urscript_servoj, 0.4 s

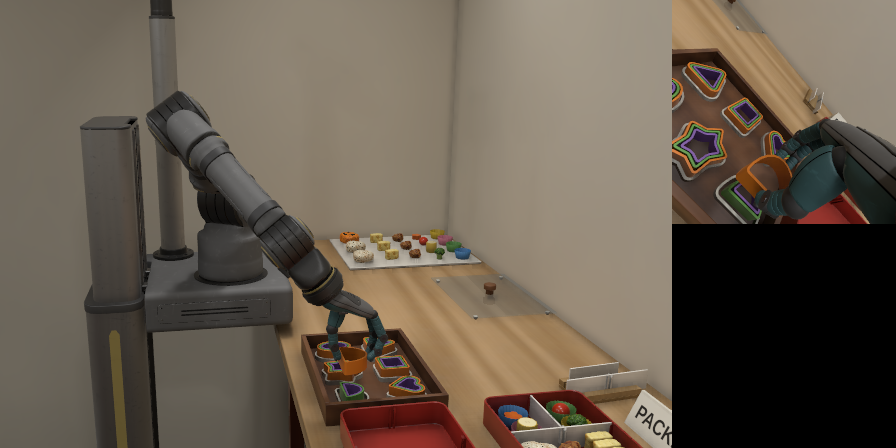R joints 123 46 54 101 2 42 -84, 232 -395 90, 0 0 -100, 100 3 0, 37, tips 14 13 104, 18 63 105, 3 63 105. Torso joints 589. Base. Camera 9 -1390 547, 18 95 -24, 98 -19 1
servoj([2.1395, 0.7989, 0.9375, 1.7645, 0.0380, 0.7375, -1.4711])
rq_move(138)
set_thumb([0.014, 0.013, 0.104])
set_index([0.018, 0.063, 0.105])
set_middle([0.003, 0.063, 0.105])
set_torso([0.589])
set_base([0.000, 0.000, 0.0000])

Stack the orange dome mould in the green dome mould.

servoj([2.1207, 0.8493, 0.8955, 1.7680, 0.0258, 0.6663, -1.4747])
rq_move(185)
set_thumb([0.013, 0.019, 0.104])
set_index([0.018, 0.059, 0.105])
set_middle([0.003, 0.061, 0.105])
set_base([0.000, 0.000, -0.0001])
